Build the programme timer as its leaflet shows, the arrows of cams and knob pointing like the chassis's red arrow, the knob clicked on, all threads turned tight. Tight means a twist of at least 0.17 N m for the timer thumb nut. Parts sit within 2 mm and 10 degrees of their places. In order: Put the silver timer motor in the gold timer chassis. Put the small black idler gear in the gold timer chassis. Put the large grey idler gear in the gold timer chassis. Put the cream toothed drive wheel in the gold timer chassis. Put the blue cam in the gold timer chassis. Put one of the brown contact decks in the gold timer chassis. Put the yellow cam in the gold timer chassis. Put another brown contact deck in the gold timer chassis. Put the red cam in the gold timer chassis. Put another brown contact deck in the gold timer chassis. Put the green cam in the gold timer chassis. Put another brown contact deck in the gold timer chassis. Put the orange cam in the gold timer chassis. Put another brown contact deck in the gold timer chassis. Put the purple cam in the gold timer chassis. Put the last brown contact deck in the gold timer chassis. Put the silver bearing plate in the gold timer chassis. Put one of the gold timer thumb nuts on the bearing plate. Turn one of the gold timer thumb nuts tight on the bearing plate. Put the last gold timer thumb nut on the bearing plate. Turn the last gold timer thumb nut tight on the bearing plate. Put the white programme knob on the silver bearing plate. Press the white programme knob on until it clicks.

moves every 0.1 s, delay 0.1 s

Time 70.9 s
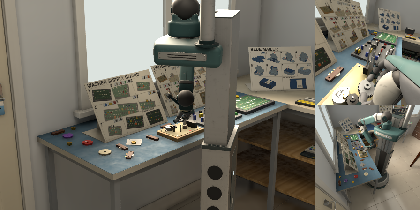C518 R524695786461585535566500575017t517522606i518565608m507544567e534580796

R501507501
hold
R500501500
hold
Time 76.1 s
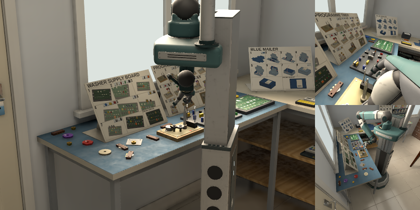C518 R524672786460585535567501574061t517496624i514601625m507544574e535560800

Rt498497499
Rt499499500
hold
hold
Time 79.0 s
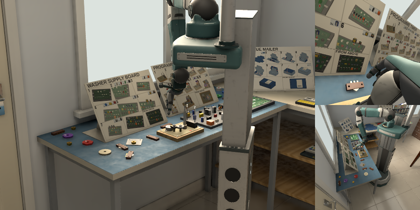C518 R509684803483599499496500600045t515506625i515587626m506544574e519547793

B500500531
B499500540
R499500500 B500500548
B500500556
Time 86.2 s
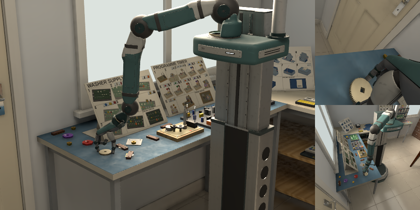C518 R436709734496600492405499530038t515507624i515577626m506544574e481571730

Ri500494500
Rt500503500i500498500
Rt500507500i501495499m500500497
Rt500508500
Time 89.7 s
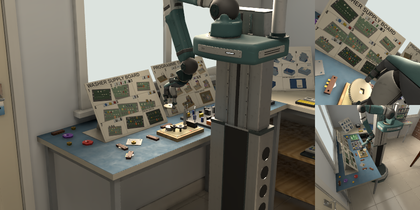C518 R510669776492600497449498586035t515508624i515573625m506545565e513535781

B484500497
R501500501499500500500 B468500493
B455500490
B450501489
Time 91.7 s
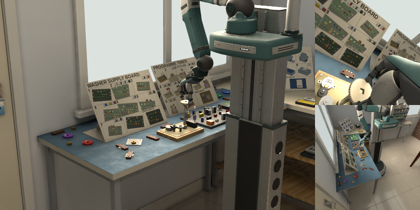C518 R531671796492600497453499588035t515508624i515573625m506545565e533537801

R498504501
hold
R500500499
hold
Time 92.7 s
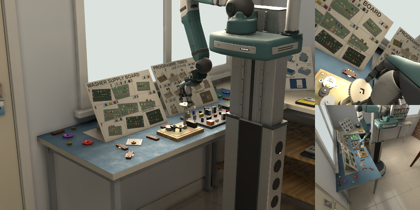C518 R530674797493600496452500588035t515508624i515573625m506545565e533540801

hold
R500501500500500500500
hold
hold
R500502500
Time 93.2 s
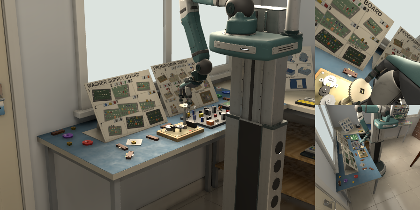C518 R530675797493600496452500588035t515508624i515573625m506545565e533540801

R499505500
R499509500
R500511500
R500511500
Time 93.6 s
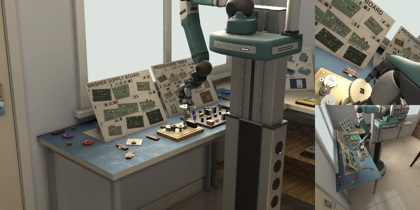C518 R530678797493600496452500588035t515508624i515573625m506545565e532544802

R500511500
R500515500
R500519500
R500522500
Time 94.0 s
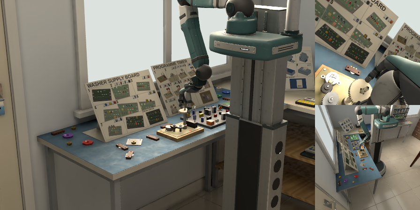C518 R530683797493600496452500588035t515508624i515573625m506545565e532548802

R500523500
R500524500
R500523500
R500518500
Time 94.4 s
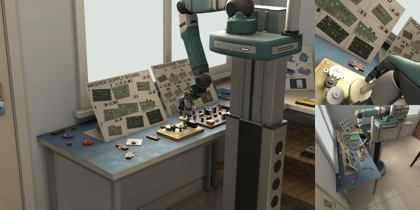C518 R530692797493600496452500588035t515508624i515573625m506545565e532558802

R500512500
hold
hold
R500500500
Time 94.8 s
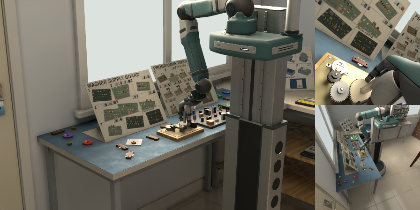C518 R530698797493600496452500588035t515508624i515573625m506545565e532564801

hold
Rt500505500i501496500
Rt500502500i500499500
Rt500499500i500501500
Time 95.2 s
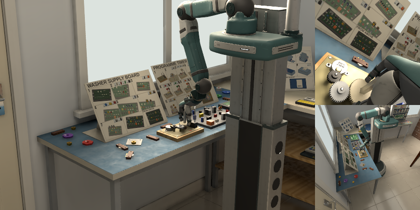C518 R530698797493600496452500588036t515508624i515573625m506545565e532564801

Rt500497500i500503500
Rt500495500i500505500
Rt500495500i500511500m500499504
Rt500499500i500509500m500500506
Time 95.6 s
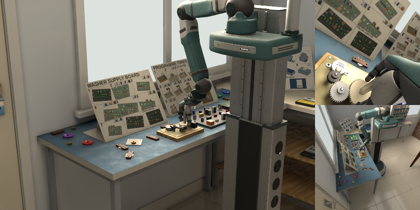C518 R530698797493600496452500588040t515505625i515576625m506545565e532563801

Rt500505500m500499507
R500498500m500500505
R500491500
R500482500m500500502
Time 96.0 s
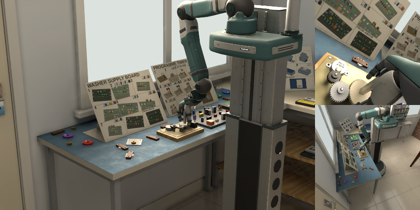C518 R530698797493600496452500588042t515507625i515584625m506544572e532563801

R500477500
R500476500
R500476500
R500475500
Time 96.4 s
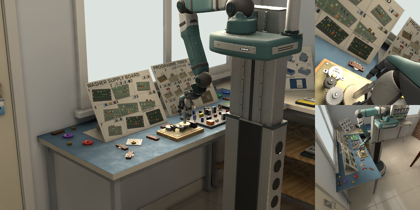C518 R530689797493600496452500588041t515508625i515585625m506544574e532555802

R500475500
R500475500
R499476501500499499500
R496475503501497498500
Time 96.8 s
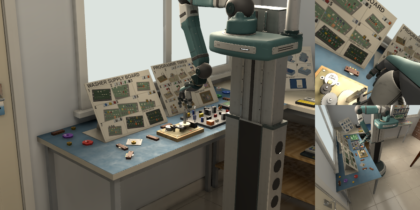C518 R530678797493600496452500588041t515508625i515585625m506544574e532544802

R490475510503491495500
R483477518505485492500
R477484523508480490500
R474491527510477489500
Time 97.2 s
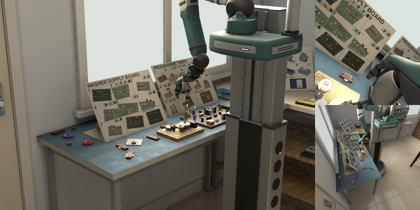C518 R526668801500600500441500581041t515508624i515585625m506544574e533530799

R473496528512476488500
R473497529513476489500
R472497530515477490500
R471496531517478492500
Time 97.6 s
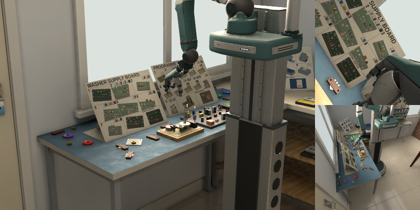C518 R516665814513597519417500556041t515508624i515585625m506544574e531525795

R471497530518480493500
R474498529517482494500
R479498524514487496500
R485498516510492498500
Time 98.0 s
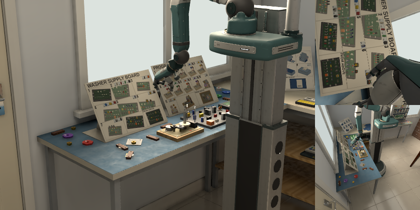C518 R504664828514587547404500529041t515508624i515585625m506544574e528528794

R492499508505496499500
hold
hold
R500500499500500500500
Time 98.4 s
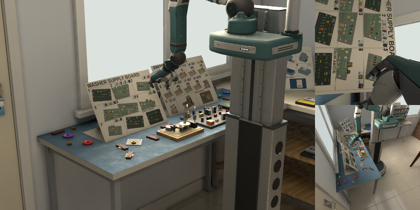C518 R500663833512582556402500521041t515508624i515585625m506544574e527530795

hold
B494500500
B485500501
R502500501 B473500501
B463500501
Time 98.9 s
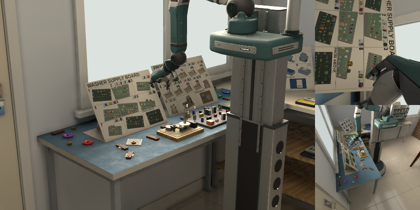C518 R501663834512582556402500521041t515508624i515585625m506544574e529530796

B453500502
B445500503
B439500503
B435500503
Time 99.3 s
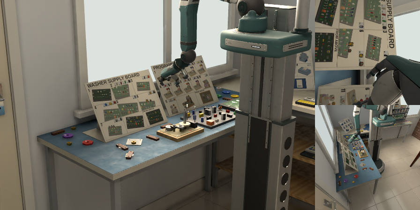C518 R515663847512582556402500521041t515508624i515585625m506544574e543530809

B433500503
B432500503
B433500503
B437500503
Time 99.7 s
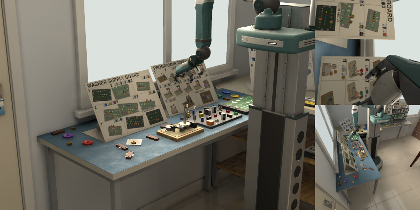C518 R535663865511582556402500520041t515508624i515585625m506544574e563530828

B442500503
B449500503
B457500503
B467500502
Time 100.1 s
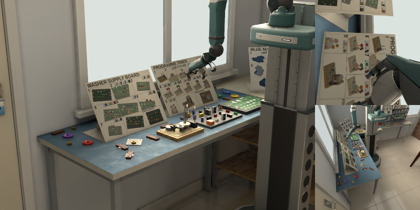C518 R553663882511582556402500519041t515508624i515585625m506544574e581530844

B478500501
B490500500
B498500495
B501500483
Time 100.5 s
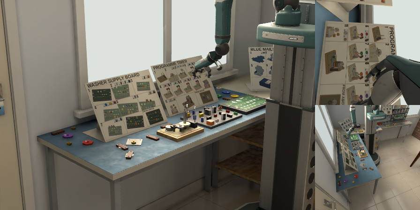C518 R560663889511582556402500519041t515508624i515585625m506544574e588530851

B500500468
B500500454
R501500501 B500500442
R500500500 B500500434
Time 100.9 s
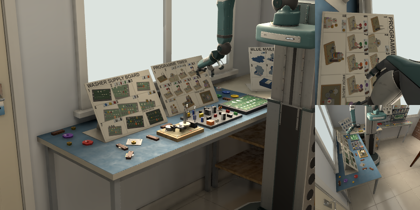C518 R567663896515582555404500527041t515508625i515585625m506544574e592530856

R500500500 B500500428
B500500426
B500500426
B500500430
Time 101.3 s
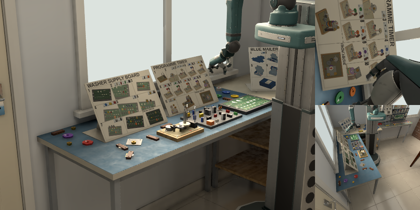C518 R589663912526582551411500546041t515508624i515585625m506544574e605530868

B500500437
B500500447
B500500460
B500500474
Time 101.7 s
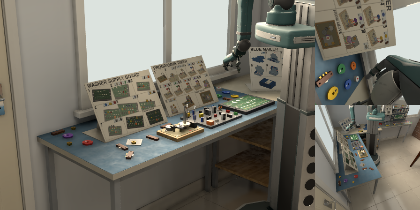C518 R611663922535582545421500562041t515508625i515585625m506544574e619530876

R499500499 B500500488
hold
hold
hold
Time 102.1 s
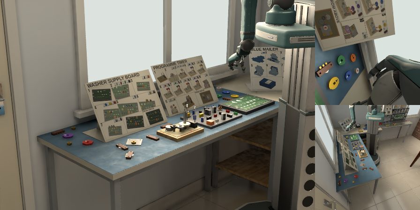C518 R617663924537582543425500566041t515508624i515585625m506544574e623530877

hold
R500501500
R500506500e500506500
R500514500e500514500
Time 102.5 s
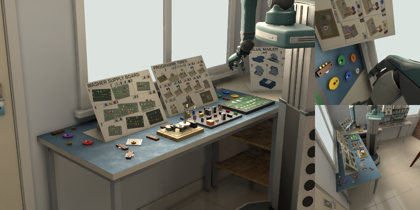C518 R617664924537582543424500566041t515508624i515585625m506544574e622530877

R500521500e500521500
R500525500e500525501
R500525500e500525501
R500523500e500524501
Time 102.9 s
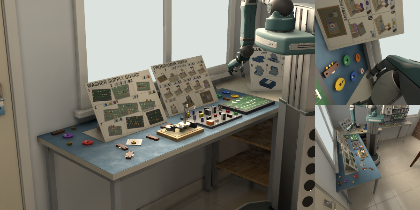C518 R617673924537582543424500566041t515508624i515585625m506544574e622538878

R500520500e500520500
R500518500e500519500
R500518500e500518500
R500518500e500518500
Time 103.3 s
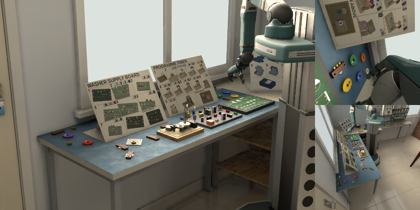C518 R617682924537582543424500566041t515508624i515585625m506544574e622547878

R500519500e500519500
R500518500e500518500
R500517500e500517500
R500513500e500513499
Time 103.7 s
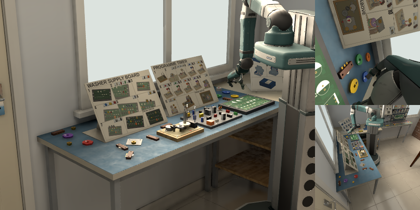C518 R617690924537582543424500566041t515508624i515585625m506544574e622556878

Re500507498
hold
R499500499
hold
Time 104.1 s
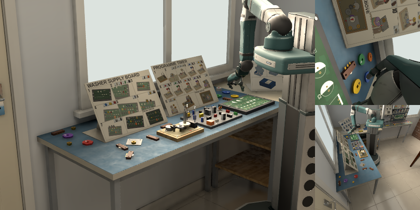C518 R617692924537582543424500566041t515508624i515585625m506544574e623559877

R500501500
R500500501t500498500i500502500
R499500510
R496500521
R493501536
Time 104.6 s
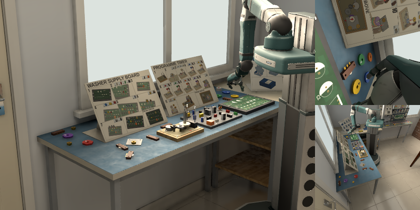C518 R616692927537582543424500566043t515507625i515586625m506544574e623559878

R491500547
R489500554
R489499557
R489499555
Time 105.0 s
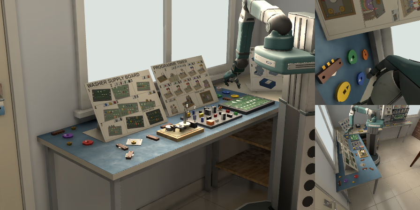C518 R613692944538582543425500566043t515507625i515586625m506544574e623563878

R490499550501500500500
R492500539
R494500526
R496499514
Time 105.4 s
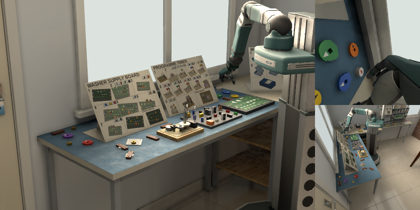C518 R609692965538582543425500566043t515507625i515586625m506544574e623572880

hold
hold
hold
R498512498503497497500
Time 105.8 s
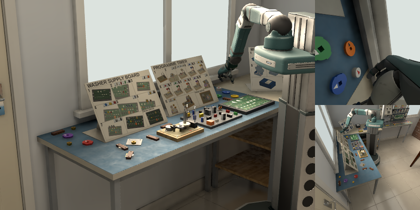C518 R608692969538582543425500566043t515507625i515586625m506544574e622575880

R497524497507494495500t500504500i500496500m500500499
R496531497508493494500t500499500i501500500m499500500
R496532498507494495500t500504500i500496500m500500499
R498529498505496497500t500499500i500501500m500500501
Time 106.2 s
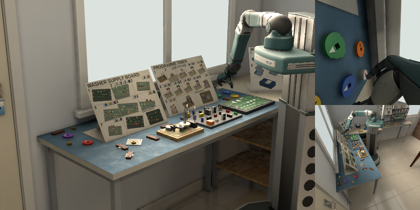C518 R607702969539575553420500560041t515508625i515585625m506544574e622583880

R499523499
R500513499t500499500i500502500
hold
R500500500500500500500
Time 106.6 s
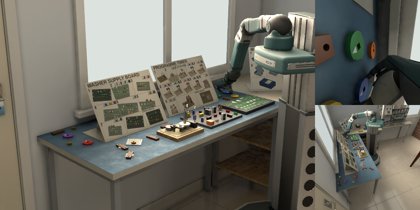C518 R607710968540573556418500558042t515508625i515585625m506544575e621594879

R499500500
hold
Rt500504500i500495500
hold
Rt500504500
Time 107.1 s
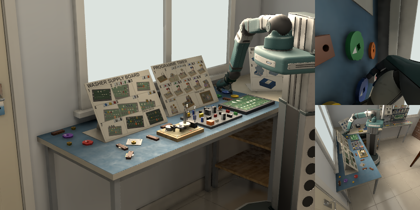C518 R607710968539573556418500558041t515508625i515585625m506544575e621594879

Rt500503500i500495500
Rt500503500i500495500
Rt500503500i500495500
Rt500504500i500495500
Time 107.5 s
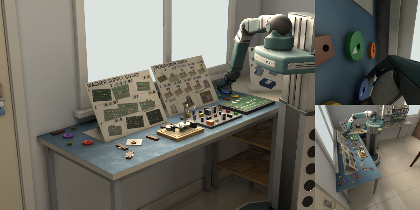C518 R607710968539573556418500558033t515513625i515578626m506544575e621594879

Rt500502500i500497500m500500499
R501499500499501500500m500500497
R501499501495504503500
R500498502491507507500t500504499i500496499m500500497
R500497503487511511500
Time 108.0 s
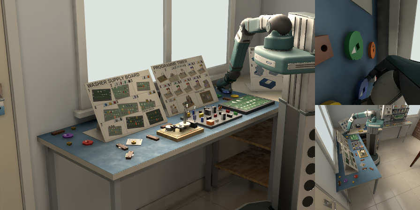C518 R607710968539577551420500561032t515513625i515577626m506544572e622593879

R501497504486515513500
R501498504486517514500
R501498503487518514500
R501498502489519514500
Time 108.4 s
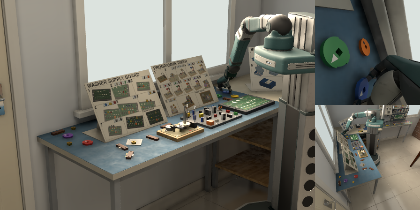C518 R607709969533590530433500575032t515513624i515576625m506544571e623592880

R502499502491520514500
R503499502492520514500
R502499502493521514500
R502500501495521515500
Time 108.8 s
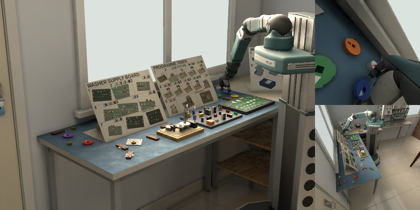C518 R607709969518598508457500590031t515514624i515576625m506544571e624593880

R503500501497521515500
R503500500497521515500
R503500500498521515500
R503500500500521515500
